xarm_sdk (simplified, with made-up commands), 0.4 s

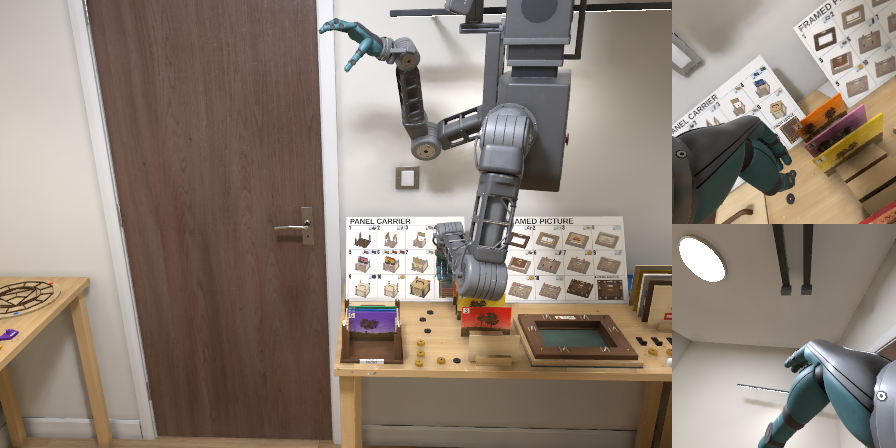R 503 91 879, 53 77 -34, 48 6 88, 96, tips 15 -12 123, 21 106 124, 4 106 125, -13 107 122. L 210 -74 162, 1 0 -100, -26 96 0, 12, tips 15 -33 125, 21 -61 125, 4 -60 125, -13 -61 122. Base. Camera -78 1636 992, 34 -87 -35, -94 -35 -3
right.set_servo_cartesian([502.5, 91.5, 878.9, 111.4, -19.8, 138.0])
right.set_gripper_position(850)
right.move_thumb(15.0, -12.1, 123.1)
right.move_index(21.1, 105.7, 124.2)
right.move_middle(4.0, 106.3, 125.3)
right.move_ring(-12.5, 106.7, 121.6)
left.set_servo_cartesian([209.7, -74.1, 162.1, -179.8, 0.6, -164.7])
left.set_gripper_position(106)
left.move_thumb(14.9, -33.2, 124.7)
left.move_index(21.3, -60.6, 125.3)
left.move_middle(4.4, -60.0, 124.9)
left.move_ring(-12.8, -61.2, 122.0)
base.move(0.0, 0.0, 0.0)

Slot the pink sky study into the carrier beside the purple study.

right.move_thumb(14.9, -12.0, 123.1)
left.set_servo_cartesian([141.0, -139.9, 154.7, -179.8, 0.5, -163.4])
left.move_thumb(14.8, -32.8, 124.7)
left.move_index(21.4, -60.8, 125.3)
